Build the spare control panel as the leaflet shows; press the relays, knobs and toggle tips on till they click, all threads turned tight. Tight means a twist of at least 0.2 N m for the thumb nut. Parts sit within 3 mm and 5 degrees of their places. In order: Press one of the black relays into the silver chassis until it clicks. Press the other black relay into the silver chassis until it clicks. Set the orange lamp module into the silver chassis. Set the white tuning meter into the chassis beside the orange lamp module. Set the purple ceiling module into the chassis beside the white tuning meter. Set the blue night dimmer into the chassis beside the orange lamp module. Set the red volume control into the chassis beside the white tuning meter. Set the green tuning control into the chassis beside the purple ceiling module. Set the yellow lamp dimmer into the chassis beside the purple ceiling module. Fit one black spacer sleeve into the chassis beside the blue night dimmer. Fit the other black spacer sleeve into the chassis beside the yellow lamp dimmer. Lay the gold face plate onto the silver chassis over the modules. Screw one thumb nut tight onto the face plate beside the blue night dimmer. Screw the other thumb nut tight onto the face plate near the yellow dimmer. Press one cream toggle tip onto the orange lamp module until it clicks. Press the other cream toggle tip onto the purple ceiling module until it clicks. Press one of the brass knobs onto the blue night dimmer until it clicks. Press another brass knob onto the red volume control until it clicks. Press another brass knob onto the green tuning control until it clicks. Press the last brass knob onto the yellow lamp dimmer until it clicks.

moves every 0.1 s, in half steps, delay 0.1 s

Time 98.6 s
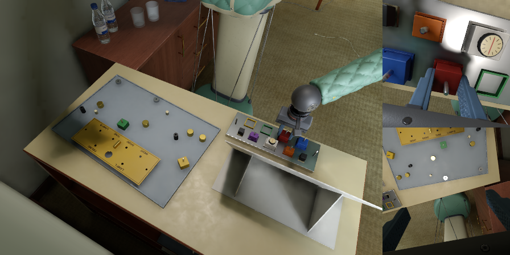C555 R446579412500600500415500553110e385540522 L595704378500600500412500547033e702594418

hold
L500498502500500500510
hold
hold
hold
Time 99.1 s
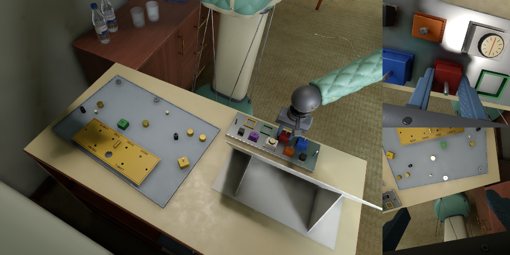C555 R446579412500600500415500553110e385540522 L595704378500600500412500547043e701594418

hold
L499488504
L499476504
L497460504
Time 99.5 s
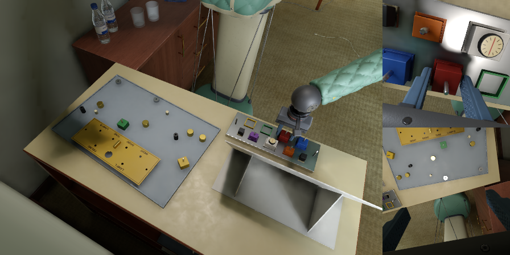C555 R446579412500600500415500553110e385540522 L595703378500600500412500547043e702594418

L495450503500500500503
L487448504
L477454505
L463460504
